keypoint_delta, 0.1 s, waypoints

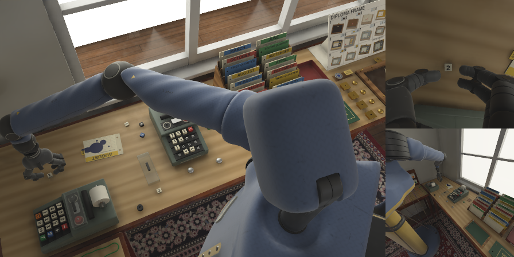R -570 1320 612, 1 100 0, 87 -1 50, 35, tips 0 -30 158, 15 28 160, -15 28 160. Base. Camera 1357, 3 84 54, 100 -3 0

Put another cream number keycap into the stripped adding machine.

R501501501503499502495499497t500500500i500501501m500500500 B500500500
